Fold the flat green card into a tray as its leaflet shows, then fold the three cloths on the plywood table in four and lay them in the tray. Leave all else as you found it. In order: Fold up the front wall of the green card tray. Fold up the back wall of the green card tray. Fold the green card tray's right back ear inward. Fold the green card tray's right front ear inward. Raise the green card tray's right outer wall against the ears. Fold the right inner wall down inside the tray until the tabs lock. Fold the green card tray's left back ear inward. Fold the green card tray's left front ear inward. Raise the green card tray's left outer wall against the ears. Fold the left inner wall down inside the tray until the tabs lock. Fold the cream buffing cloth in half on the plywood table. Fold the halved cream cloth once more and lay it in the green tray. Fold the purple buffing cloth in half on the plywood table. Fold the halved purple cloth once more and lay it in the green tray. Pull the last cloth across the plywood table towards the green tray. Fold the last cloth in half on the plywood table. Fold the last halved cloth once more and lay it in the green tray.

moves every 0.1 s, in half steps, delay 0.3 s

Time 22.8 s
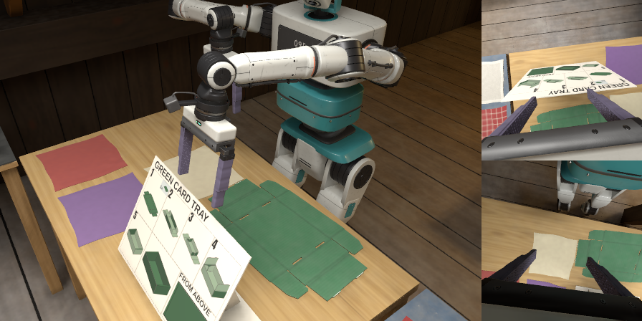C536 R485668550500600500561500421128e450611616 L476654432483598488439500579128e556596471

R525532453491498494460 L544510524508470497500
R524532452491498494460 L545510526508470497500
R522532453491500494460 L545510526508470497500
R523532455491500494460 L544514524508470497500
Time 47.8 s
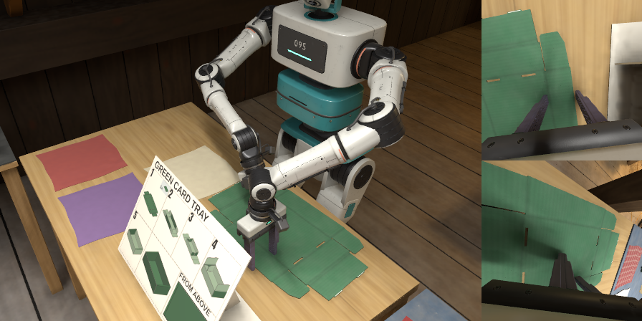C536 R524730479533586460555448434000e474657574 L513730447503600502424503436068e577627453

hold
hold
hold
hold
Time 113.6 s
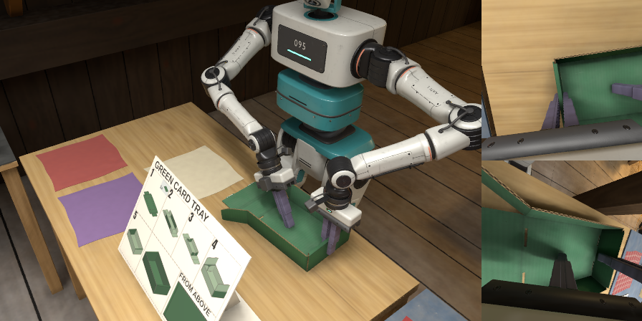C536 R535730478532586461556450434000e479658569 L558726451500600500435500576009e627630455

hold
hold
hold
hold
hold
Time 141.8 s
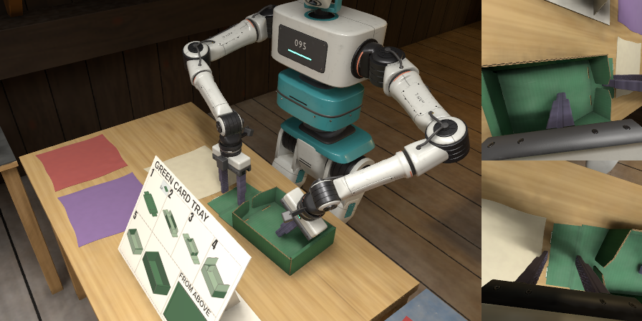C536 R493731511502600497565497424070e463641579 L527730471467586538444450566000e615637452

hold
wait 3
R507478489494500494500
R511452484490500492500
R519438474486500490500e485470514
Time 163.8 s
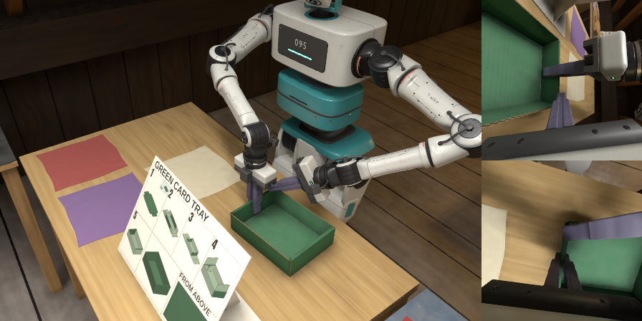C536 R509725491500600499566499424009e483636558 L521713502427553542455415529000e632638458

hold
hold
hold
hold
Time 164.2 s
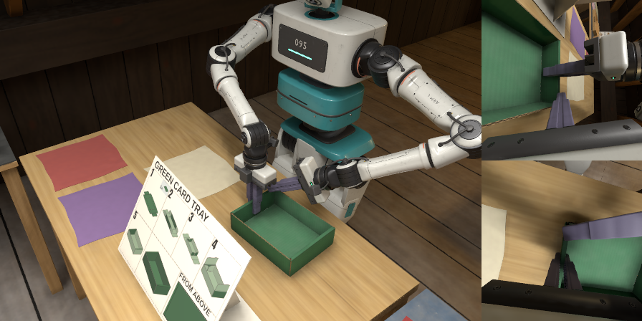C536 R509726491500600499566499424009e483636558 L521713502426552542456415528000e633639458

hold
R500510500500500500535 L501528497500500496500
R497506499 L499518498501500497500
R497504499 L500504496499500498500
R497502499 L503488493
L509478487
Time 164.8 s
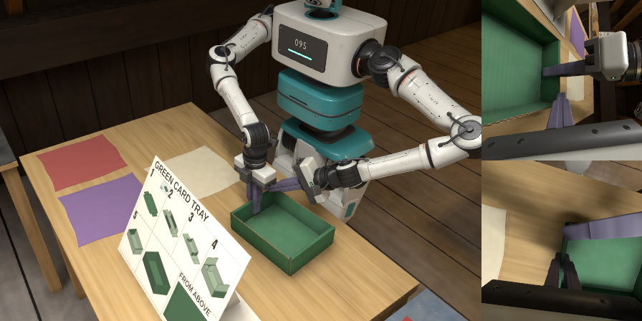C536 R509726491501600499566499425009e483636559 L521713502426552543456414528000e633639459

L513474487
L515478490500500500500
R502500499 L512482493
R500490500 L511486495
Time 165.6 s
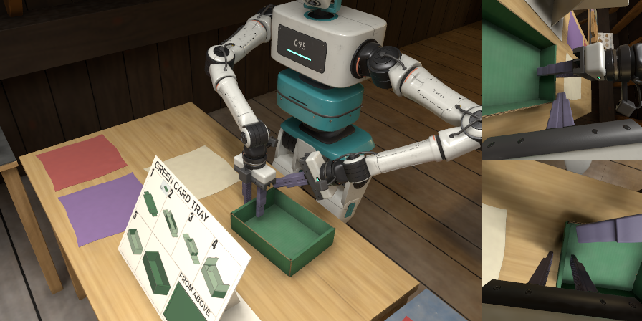C536 R508724491500600499566499424044e482634559 L525705499426552542456415528000e640633461

R496448505 L508486495
R496470505 L505492497
hold
hold
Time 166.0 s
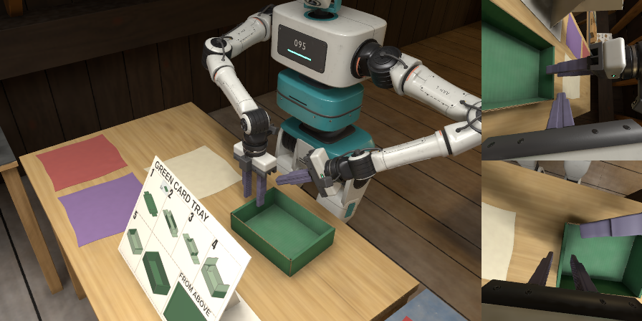C536 R508712491500600499566499425044e480628560 L527702498426552542456415528000e643630463

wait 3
R501500502
hold
hold
R500500500
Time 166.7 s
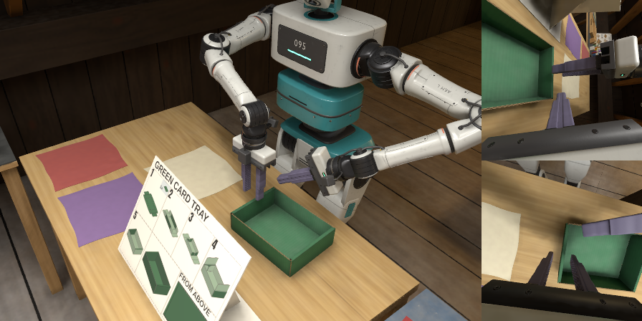C536 R508710492500600499566499425044e480627560 L527701498426552543456415528000e643630463

hold
R498500504 L499500503499500498540
R490498518498500501500 L495500508495502496540
R479496534497502502500 L490500514489502493540
R471496547496502505500 L486500519485504491540
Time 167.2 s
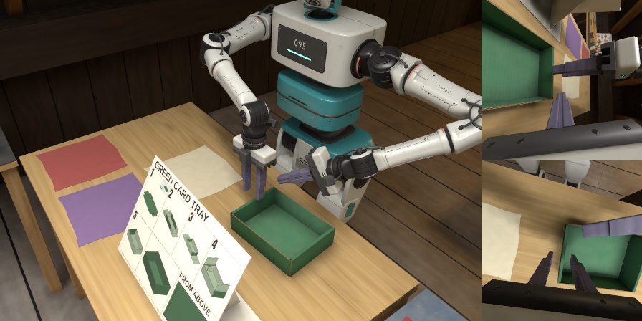C536 R508710492500600499566499425044e479627561 L527701498426553542455415528000e643630463

R466494555496502505500 L484500520484504489532
R463494561497502507500 L481502519481504488500
R457494570497504507500 L478502521477504486500
R453496579497504507500 L477502524474504486500e435516472
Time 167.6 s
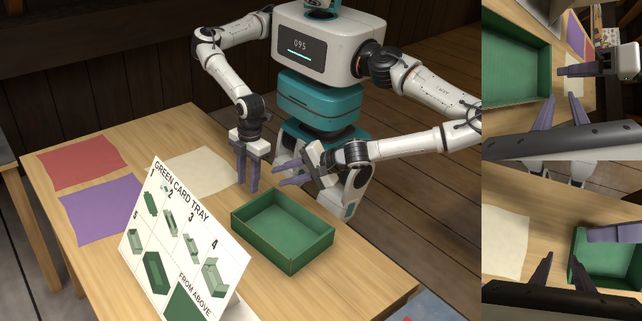C536 R502709502497600496565499424044e470623569 L525701502431562539451422538044e639632461

R454496584495504508500 L474504526473502484500
R456502584495504508500 L470506528473502484500
R459506585495502508500 L466512536474504486500
R460512587495502508500e469486579 L461518543474506486500
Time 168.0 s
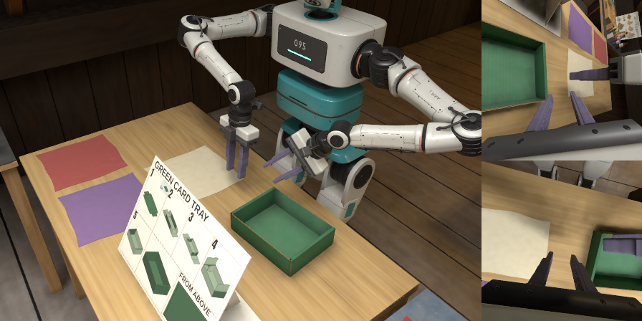C536 R492708518491599492563499422044e459619584 L519702507440575528445436553044e625636455

R460512587495502508500 L457524548474506486500
R460512587496502509500 L458526550474504486500
R462514586495502508500 L458526550474504486500
R462514586495502508500 L457524551475506487500e356512546
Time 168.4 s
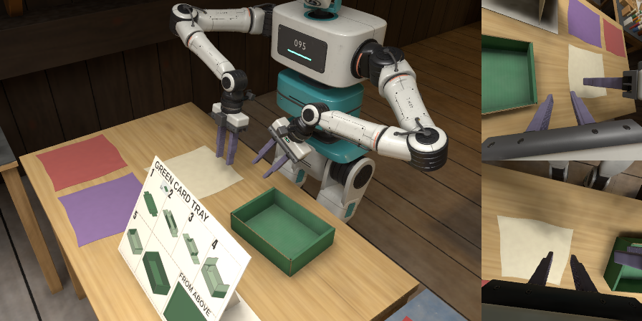C536 R483709537485598488561499421044e452616602 L511705516450585514441454566044e596643452

R462514586495502508500 L457524551477506486500e367506558
R462514586494500509500 L458524550477506486500e379504567
R462514586495500510500 L462526548475506487500
R463520580495502508500e521542619 L466532543477506486500
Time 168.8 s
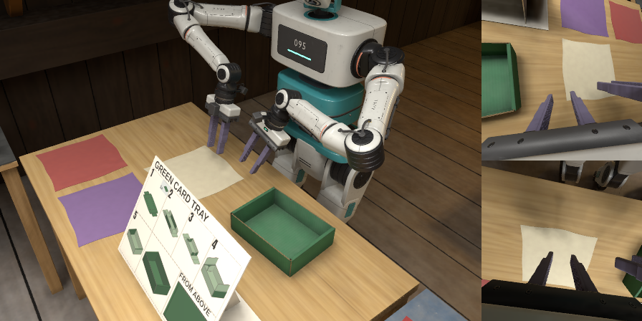C536 R475712556479596483560499420044e449617623 L501711527460591500439474575044e565647461

R467540568497502507500e524560605 L475548532481504488500
R474558552e523554570 L485558521486502490500e473512532
R485556528e514540534 L491552513491500494500e477520538
R491546513e507534512 L494540506492500495500
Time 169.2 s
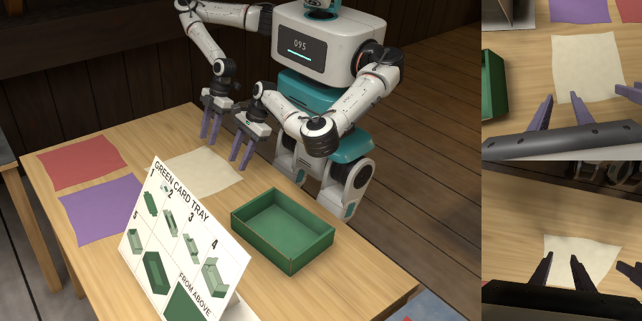C536 R467718573474594479560499420044e453625649 L494719536469594485441493580044e545649477

R496532505e502522499 L498528504
R500520500 L498518501
R502514499 L502514499
R500508500 L500510500
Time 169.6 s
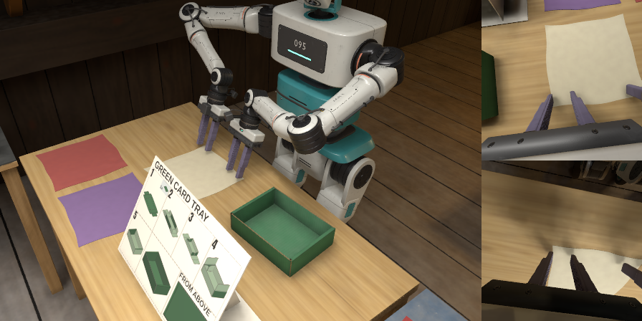C536 R465728577473594480560500420044e455633653 L492728538473594480441500581044e541652484

hold
hold
R501506497500500500495 L498506501500500500495
R504506495 L496506505
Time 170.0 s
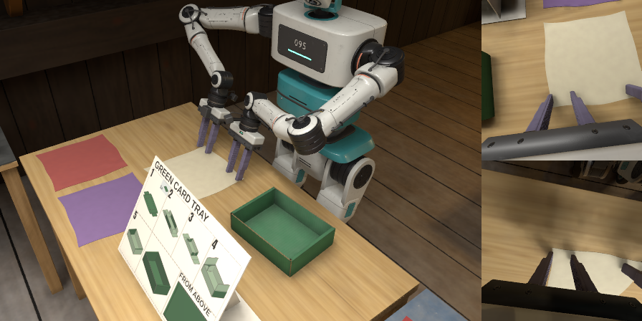C536 R465730577473594480560500420044e454633652 L493729538472594480441500581044e541653484

R506506494499500498495 L495506508502500499495
R506506491498500497504 L494506509503500501500
R508506490498500497504 L494506509504500502495
R510506489495500496500 L493506511505500504500
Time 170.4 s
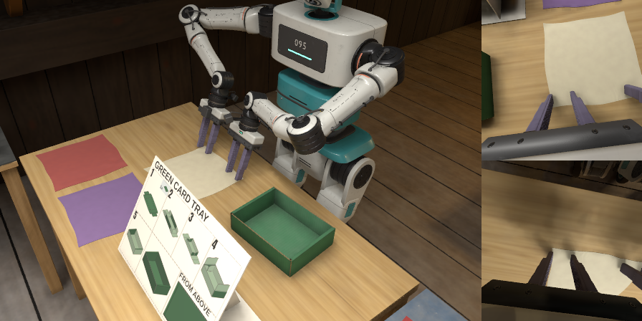C536 R465730577472594479560500420039e454634651 L492729539472594480441500581039e541654485

R509506492494500494504 L493506511508500505495
R507506493493500493500 L493506511509500504500
R506508494492500491504 L495506508509500504495
R504508495492500491500 L497506507509500506500
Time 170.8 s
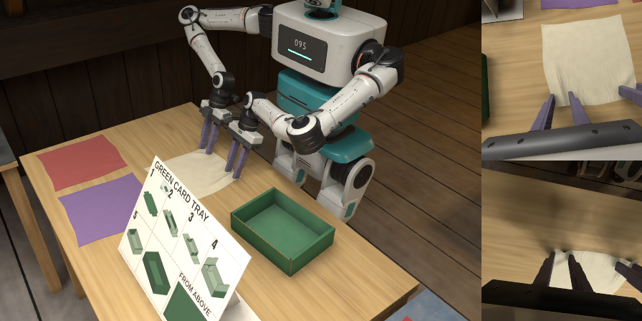C536 R467729575474594477560497420028e454634651 L491729540470594482441496580030e541654485

R503508498493500493504 L499508506509500506495
R503508498494502494500 L498508504507500503500
R503508498495500496504 L499508503506500501495
R502508499498500497500
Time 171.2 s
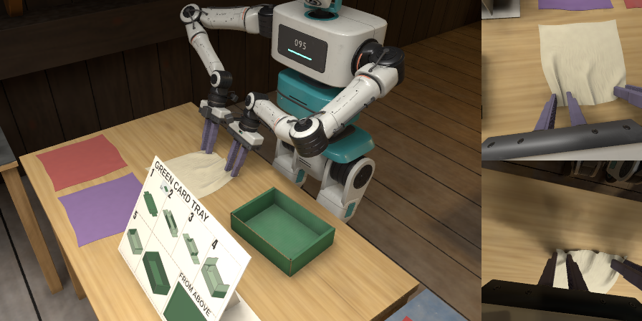C536 R467729574478593472559490420017e456634655 L490729541467593487441490580021e543655483

R501508502501500497504 L501508502503500501495
hold
R500508500500500500504 L500508500502500499497
hold
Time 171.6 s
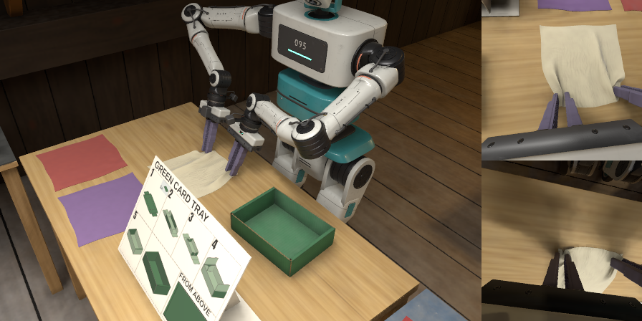C536 R468729573479593470559488420008e456634656 L490729542466593489441488580011e544655482

R500508500502500499504 L500506500500500500497
hold
hold
R504498502501500497500 L504498500501500497500
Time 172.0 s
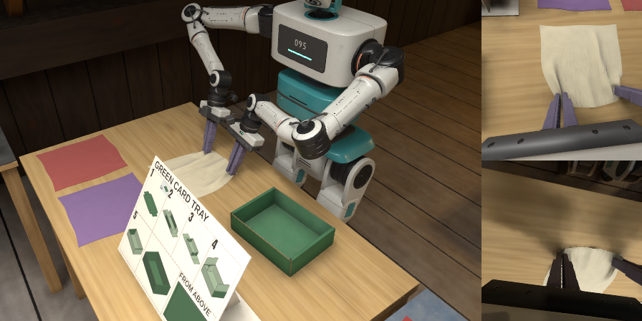C536 R467729573479593470559488420002e456634656 L490729542465593489441488580003e544655482

R510490501502500496500 L510490501502500496497
R522486493503500493500 L522486493506502494500
R534486486506498491500 L535486488506502491500
R540488482508498490500 L540490482508502490504
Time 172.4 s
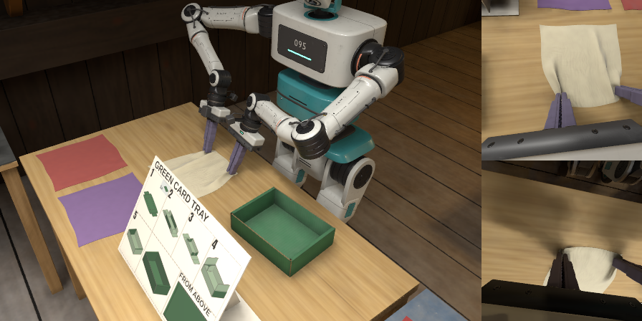C536 R468729574481594471559488420002e456633656 L491728542467594489441488580002e544655481

R542492480508498490500 L542494480508502490500
R542494480508498490500 L542496480507502489500
R542496480507498489500e485494446 L540494482507500489500
R540494482509498487500e485490450 L540492482509500487500
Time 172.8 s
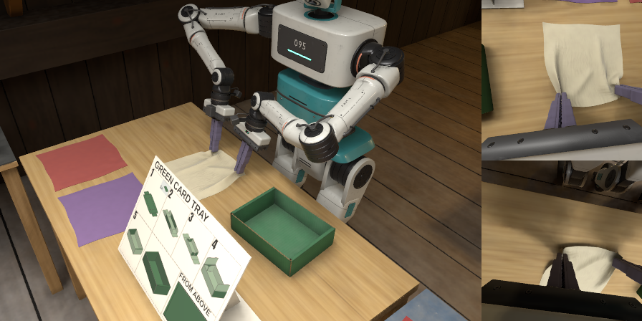C536 R477726570487596476559488420002e453633648 L499726538473596495441487580002e550654474

R540488484509498487500 L540488484509502487500
R532476491507498489500 L532476491508502490500
R522464501508498490500 L522466501508502490500
R515458505508498490500 L515460505507502489500
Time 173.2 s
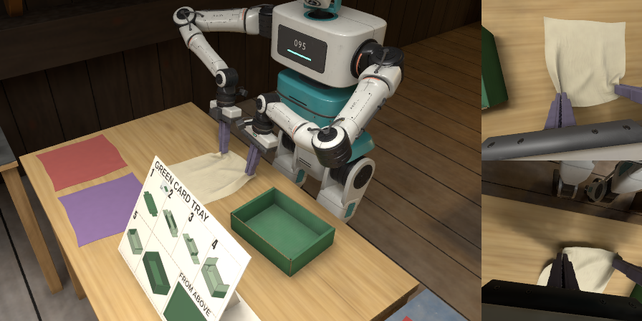C536 R486724566496598482559488420002e450632638 L508724534481598501441488580002e557652468

R509458504507500489500 L509456504507502489500
R503458501506500491500 L503456501506502491500
R496458498506498491500 L499458498506502491500
R491460494506498491500 L494460494505500490500e494472494
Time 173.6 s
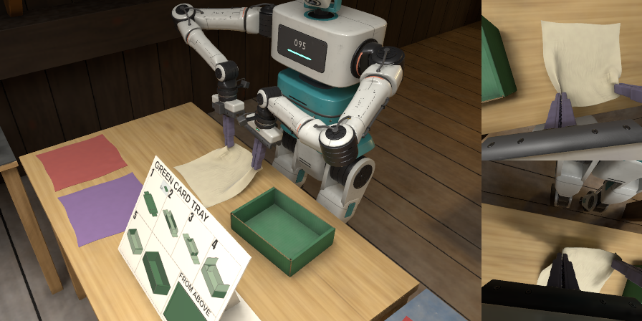C536 R489714567505599488559487420002e449627637 L512714535490599508441488580002e558648466

R487464491506498491500 L486464490506500491500
R479474485506498491500 L476474484506502491500
R472484478506500494500 L470486479505502492500
R473492479504500495500 L474492481504500495500
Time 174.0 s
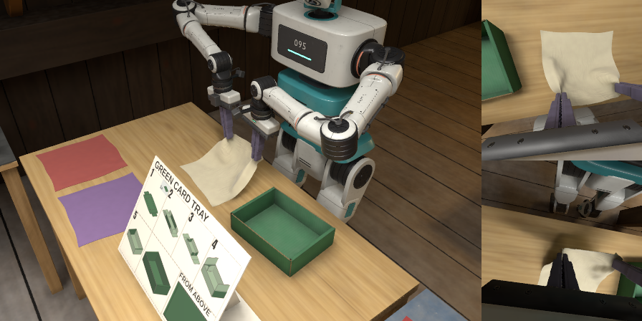C536 R488707566511599492559487420002e450622637 L510706534496599512441488580002e557642465

R480496487 L481496486
R491498494 L490498492
hold
hold
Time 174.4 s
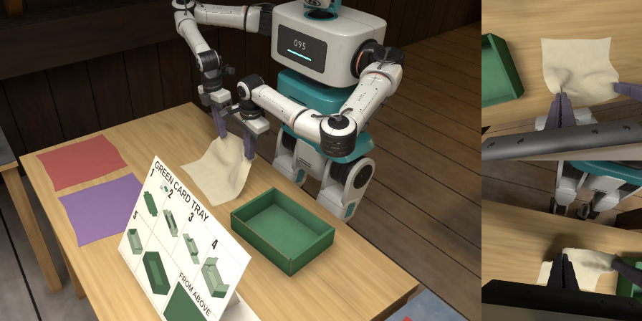C536 R482704562515599495559487420002e449621635 L505704530500599515441488580002e556641465

hold
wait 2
R492502495502500496500 L492502495502502496500
R485504491506502494500 L485504491505504492500
R476506489508504490500 L474506486506506491500
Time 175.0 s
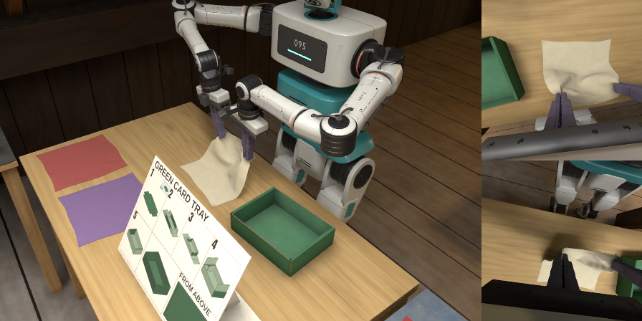C536 R482704561514599495559487420002e449621634 L505704530500599515441488580002e556641465

R472508485509504487500e497502481 L469506482508506490500
R469510484509502487500e497500473 L467508481509506487500
R469510484509502487500e497506473 L467510481509508487500
R472514485509504487500 L468514483507508489500
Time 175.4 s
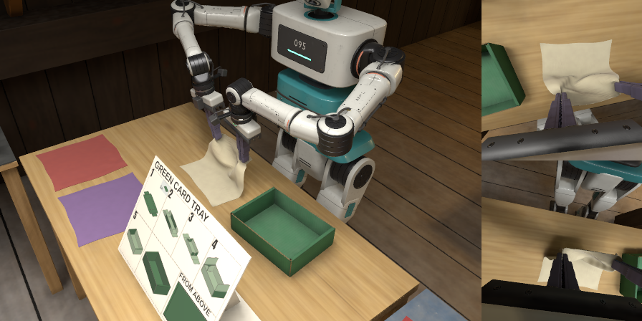C536 R478705559522598500556487418002e449622631 L500705527507598520443488581002e554642467

R473520487509504487500 L469518482507506489500
R473522487507502489500 L470522483507506489500
R475524487507502489500 L470522483507506489500
R477526486507502489500 L470522483507506489500
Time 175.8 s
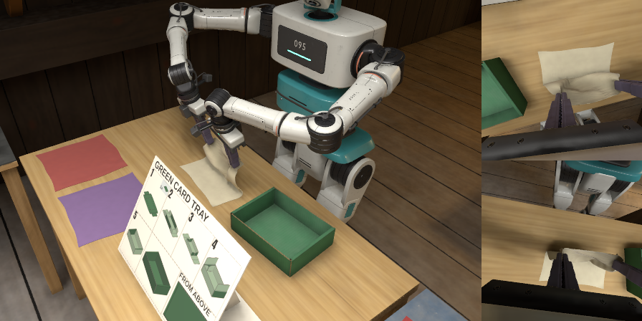C536 R471708556532595506553487416002e448625624 L493708523518595525446488584002e548643472

R476526489508502490500 L470524483507504489500
R478528488506500491500 L474530486506504491500
R481532488503500493500 L477534486503502493500
R482532490504500495500 L479534485501500494500
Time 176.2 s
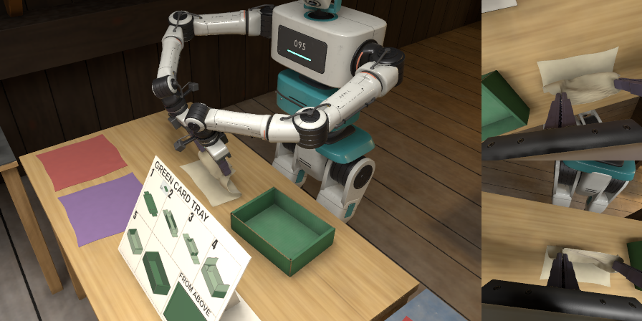C536 R466714553540591511551488415002e448630616 L486713519528591530449488585002e540645481

R482532490504500495500 L478534488501500494500
R485526491 L484530489502500496500
R490518495502500499500 L490520492501500497500
R496508498 L494510494
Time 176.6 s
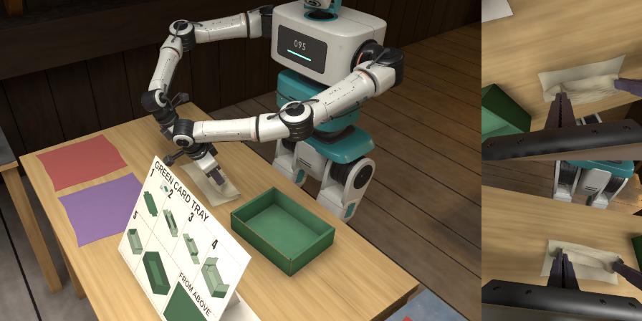C536 R462721550545588514550487415002e450635609 L482720516534588533449488585002e533647494

R499504498
R499500498500500500500
R500500500
hold
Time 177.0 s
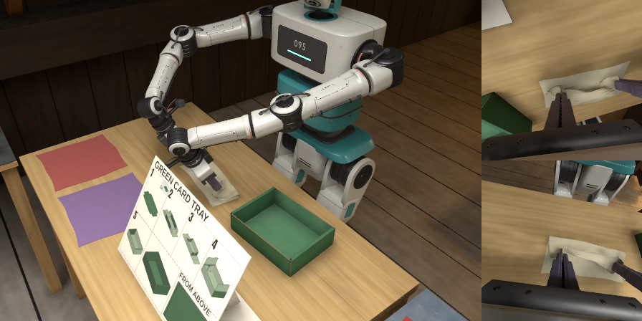C536 R461723549546588514550488414002e451637607 L480723515535588533449488585002e529647501

hold
R504492502498498504500 L504492502499500503500
R508482505496498505500 L510484505497498507500
R511474507495500508500 L517476508495498508500
R518468510493500511500 L522468512493496511500
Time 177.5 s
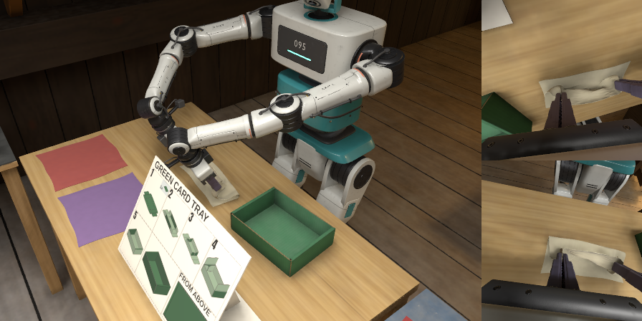C536 R461723549546588514551488415002e450637608 L480723516534588533449488585002e531647498

R522462512491500515500 L526462514492494514500
R526456514489498516500e493456549 L531454516492494517500
R530448517489498516500 L536448520489494516500
R533444519489500516500 L539446525489494516500
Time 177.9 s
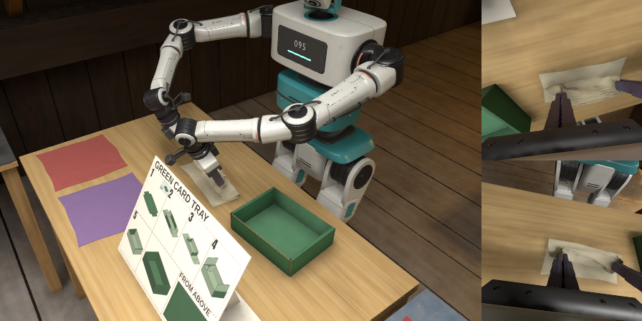C536 R464717551538592510552488416002e448631616 L484717517526592529448488585002e541646481

R536444520489500516500 L539444525491496515500
R536444520491498515500 L538444523491496515500
R534444521491498515500 L537444521491496515500
R531442518491498513500 L537442521491496513500
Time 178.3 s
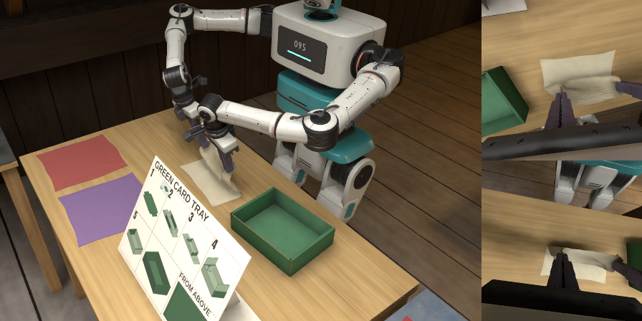C536 R470706555525597502554487417002e448621628 L492706522512597522445488583002e550640469

R527438516495498508500 L533438519493496507500
R524434516496496505500 L530434517496494505500
R523434514496496505500e509466518 L527434516498494504500
R519432512498498504500e509464514 L523432514498496504500
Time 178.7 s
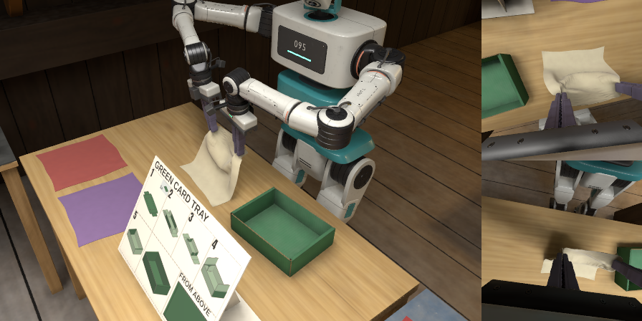C536 R478693559514599495557487418002e450615635 L500693526500599515444487582002e554633465

R511430507499498503500e507470507 L515430509497498502500
R507438503e507474503 L508436505
R503452501 L502450503
R500470500 L500468500
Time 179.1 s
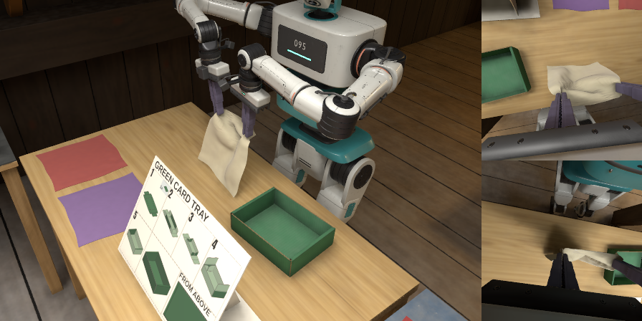C536 R482678562511599492559487420002e452608639 L505678530496599513441487580002e555625464

R500488500
L500498500
hold
L500500500
